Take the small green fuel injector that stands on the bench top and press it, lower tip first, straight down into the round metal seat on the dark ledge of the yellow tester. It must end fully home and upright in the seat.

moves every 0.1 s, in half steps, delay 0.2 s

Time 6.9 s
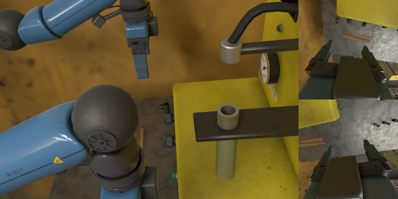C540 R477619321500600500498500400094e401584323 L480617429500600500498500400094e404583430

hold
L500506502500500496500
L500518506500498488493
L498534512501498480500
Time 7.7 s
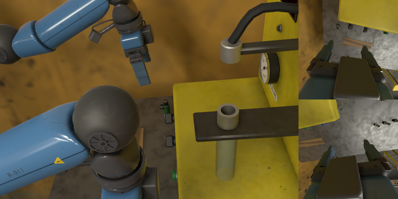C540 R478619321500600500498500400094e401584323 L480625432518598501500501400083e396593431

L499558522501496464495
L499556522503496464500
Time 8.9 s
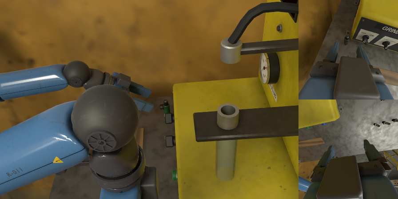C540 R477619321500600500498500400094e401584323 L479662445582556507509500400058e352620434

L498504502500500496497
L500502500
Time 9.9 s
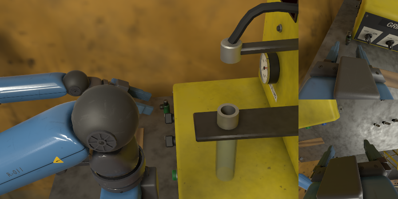C540 R477619321500600500498500400094e401584323 L480665446586550508509500400055e350620434

L538520503
L538516505
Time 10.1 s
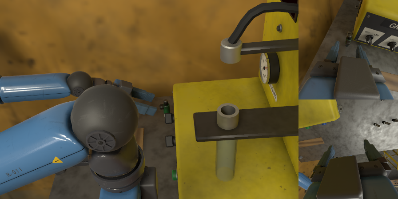C540 R477619321500600500498500400094e401584323 L482666447586550508509500400055e353619434

L534510503
L528504503
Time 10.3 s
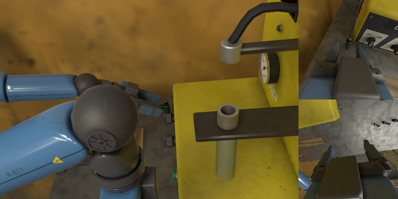C540 R477619321500600500498500400094e401584323 L487669447586550508509500400055e358618435

L522500503
L510500502
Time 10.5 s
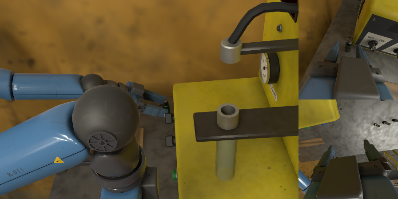C540 R477619321500600500498500400094e401584323 L491670448586550508509500400055e363616435

L502500500
hold
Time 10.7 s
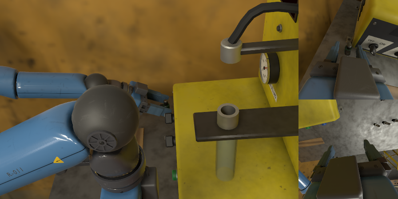C540 R477619321500600500498500400094e401584323 L493670448586550508509500400055e367615436

L500498500500500498460
L500498500500500498460
L498500500500500500460
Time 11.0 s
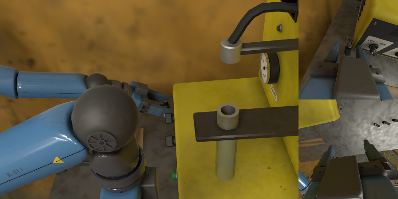C540 R477619321500600500498500400094e401584323 L493670448586551508509500400055e367614436

L498500500500500500460
L500500500500500500463
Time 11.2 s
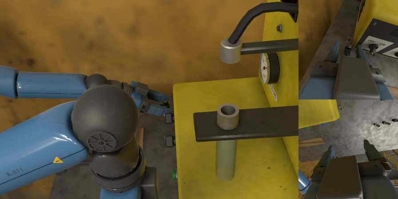C540 R477619321500600500498500400094e401584323 L493670448586550508509500400051e367614436

hold
hold
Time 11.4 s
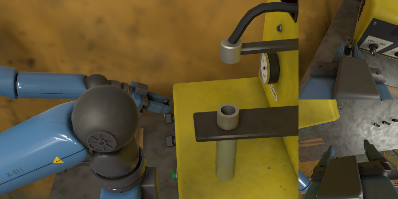C540 R477619321500600500498500400094e401584323 L493670448586550508509500400020e367614436

hold
hold
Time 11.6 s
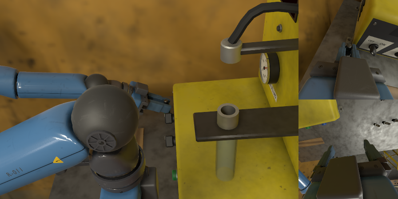C540 R477619321500600500498500400094e401584323 L493670448586550508509500400020e367614436

hold
L494482492500502500500
L490462484500504500500
L487438476500506500500
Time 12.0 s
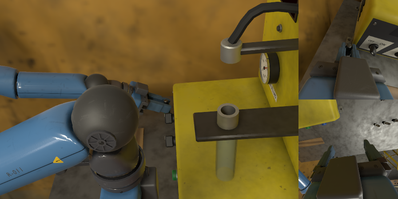C540 R477619321500600500498500400094e401584323 L493670448586550508509500400020e367614436

L483422467500508500500
L483414457500510500500
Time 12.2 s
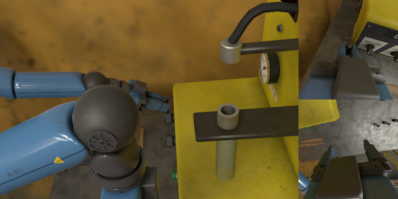C540 R477619321500600500498500400094e401584323 L492666446586550507508500400020e364616435

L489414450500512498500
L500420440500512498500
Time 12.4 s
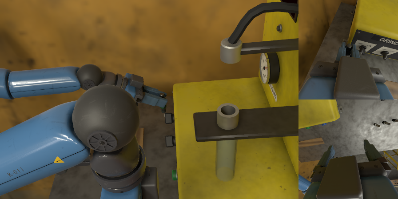C540 R477619321500600500498500400094e401584323 L490658443586550504505500400020e360617434

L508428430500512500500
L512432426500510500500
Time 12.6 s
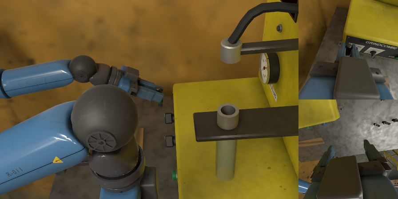C540 R477619321500600500498500400094e401584323 L489646436587550500499500400012e358618433

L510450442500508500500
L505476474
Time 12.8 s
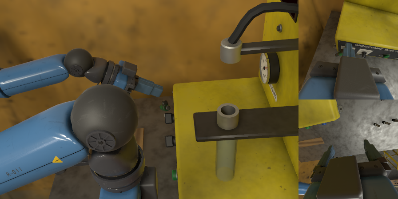C540 R477619321500600500498500400094e401584323 L490638428587550496495500400000e360617431

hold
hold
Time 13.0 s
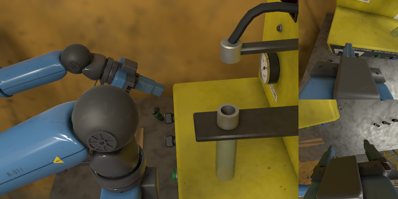C540 R477619321500600500498500400094e401584323 L490634423586550494493500400000e361617430

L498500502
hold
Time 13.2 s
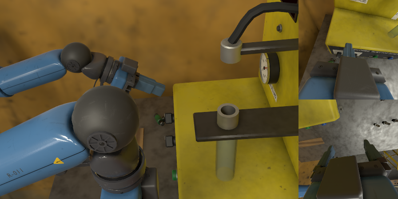C540 R477619321500600500498500400094e401584323 L491633422586550494493500400000e361617430

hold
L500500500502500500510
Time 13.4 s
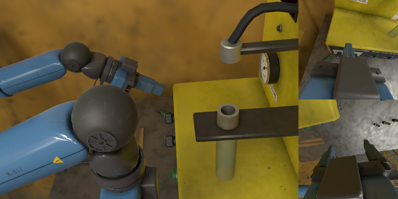C540 R477619321500600500498500400094e401584323 L491633422586550494493500400000e361617430

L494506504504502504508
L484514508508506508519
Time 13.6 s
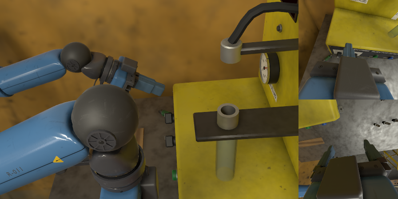C540 R477619321500600500498500400094e401584323 L490633422586550494493500400000e361617430

L474524515514510514500
L467532521517514519520
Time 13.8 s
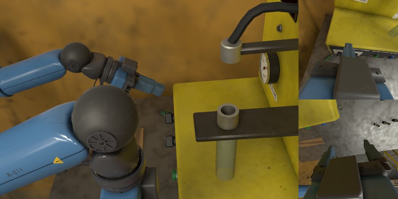C540 R477619321500600500498500400094e401584323 L490634422586551494492501400006e361617430

L467536523519516519500
L469538525521516521517
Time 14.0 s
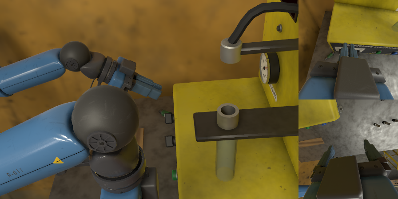C540 R477619321500600500498500400094e401584323 L487636424583556493488506401006e360617431

L475540525521516523500
L483542526521516523500
